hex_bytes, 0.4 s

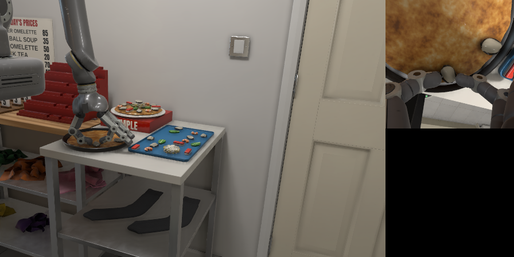R -309 354 985, 14 99 1, 99 -14 7, 22, tips 0 -25 158, 30 115 165, 0 20 161, -30 115 165. Base. Camera 379, 2 27 96, 100 -6 0

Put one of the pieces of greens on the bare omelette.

88D98174C800800800BB28007C080180086D7A18008737FF80086D7A1800800800
